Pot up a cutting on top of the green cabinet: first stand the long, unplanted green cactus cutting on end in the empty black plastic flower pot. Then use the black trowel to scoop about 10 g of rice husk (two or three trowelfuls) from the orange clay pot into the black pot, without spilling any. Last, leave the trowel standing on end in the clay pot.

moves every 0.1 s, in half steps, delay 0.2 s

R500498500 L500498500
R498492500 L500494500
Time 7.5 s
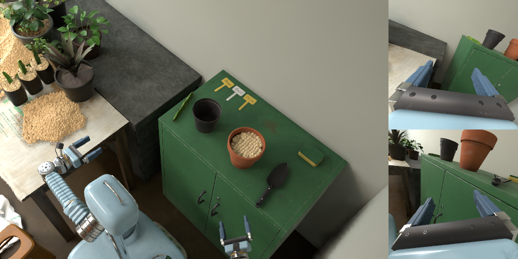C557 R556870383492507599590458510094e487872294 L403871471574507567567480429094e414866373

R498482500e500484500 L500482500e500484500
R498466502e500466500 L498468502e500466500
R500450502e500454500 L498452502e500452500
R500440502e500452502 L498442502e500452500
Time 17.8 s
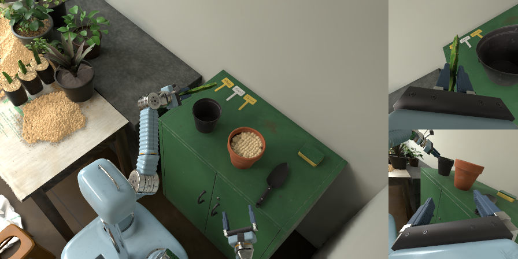C557 R556843384492507599590458510094e487844294 L507828514569542559529559424020e464841410

L486432462542538534500
L485442470542536534500
L485454477542536534500
L486462481542538532500
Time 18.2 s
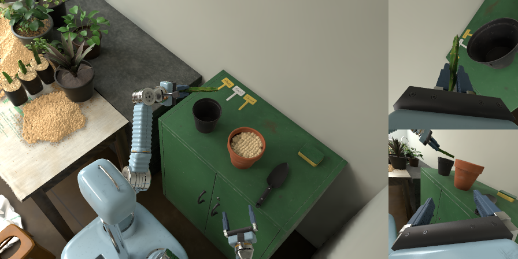C557 R556843383492507599590458510094e487845294 L505814507572544553494581441020e456837412

L488468480540538532500
L489468478540536532500
L495468475540534532500e485492524
L497470474539534530500e489494523
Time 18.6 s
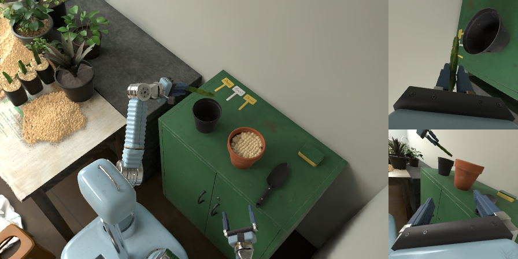C557 R556843384492507599590458510094e487845294 L503807502574547547463588471020e450833416

L500480473537532529500e491496516
L500492473534530527500
L501510477533528528500
L504526479530524526500
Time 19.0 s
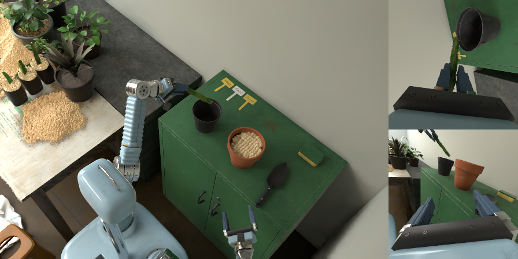C557 R556843384492507599590458510094e487844294 L503803497574551544442581504020e447832420

L504536483528522527500
L504538483526522527500
L507534486524522528500
L510526488524522526500
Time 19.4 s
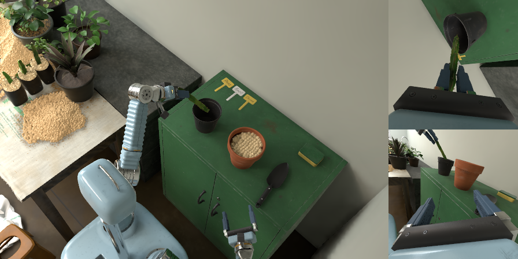C557 R556843383492507599590458510094e487845294 L504808493572555543431566530020e447832415

L512516489522524526500
L512510489520526526500
L514506491518526527500e512504528
L516506490518526525500
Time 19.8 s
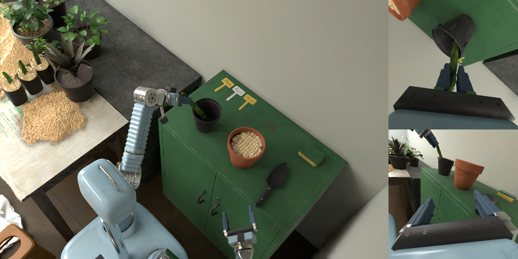C557 R556843383492507599590458510094e487845294 L507814491568562541427546551020e448833413

L518506488518526525500
L517508486518526525500
L517510484518526527500
L515512483518526527500
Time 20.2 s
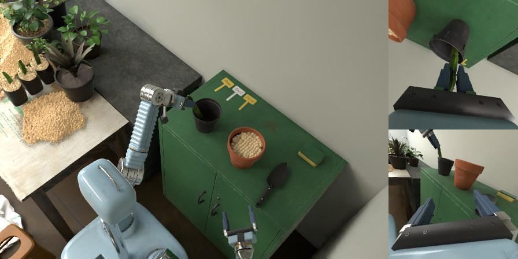C557 R556843383492507599590458510094e487845294 L511815489563569537431526568020e450834418

L512516481516526525500
L510522481515522521500
L503524485510516516500
L497524486506510511500
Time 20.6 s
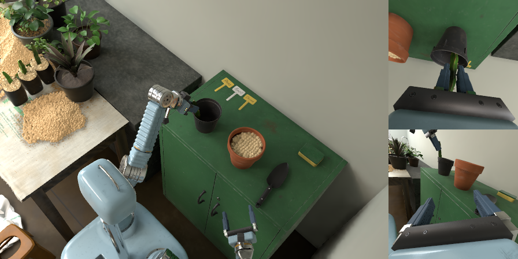C557 R556843383492507599590458510094e487845294 L514819485556575535441506581020e453835421

L492520491501506506500
L493514495501504504500
L495512497
L498512500
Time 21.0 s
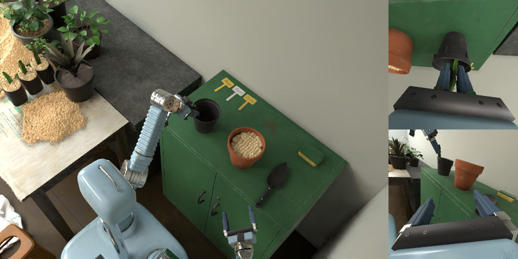C557 R556843383492507599590458510094e487845294 L514823483554577535447499585020e454835416

hold
hold
L501512504497498503532
hold
hold
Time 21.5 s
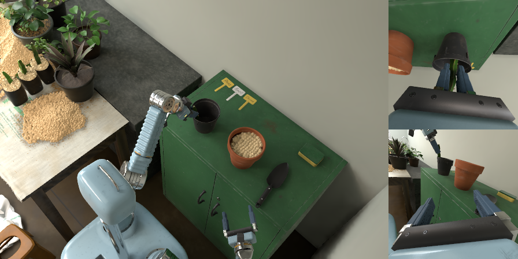C557 R556843383492507599590458510094e487845294 L514823483554576535448498585020e453835415

hold
hold
hold
L491488496
